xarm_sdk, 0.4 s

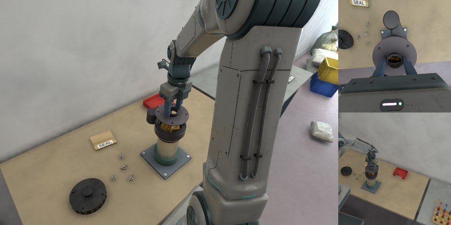R 388 -249 1063, 0 1 -100, -9 -100 -1, 45. Base. Camera 65 210 1529, 45 -61 -65, -75 -66 10
arm.set_servo_cartesian([387.7, -248.8, 1063.0, -179.6, -0.2, -5.1])
arm.set_gripper_position(350)
base.move(0.0, 0.0, 0.0)

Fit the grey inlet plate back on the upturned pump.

arm.set_servo_cartesian([387.8, -248.6, 1048.2, -179.6, -0.2, -5.1])
arm.set_gripper_position(273)
